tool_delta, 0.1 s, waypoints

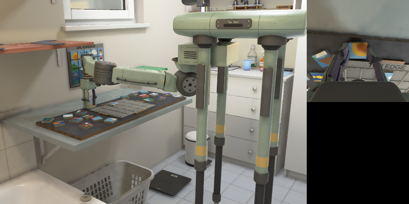R -358 452 1630, 0 100 0, 54 0 84, 47. Base. Camera 490, 0 26 96, 100 2 0

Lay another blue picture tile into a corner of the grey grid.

R500500499499500499492 B500500500
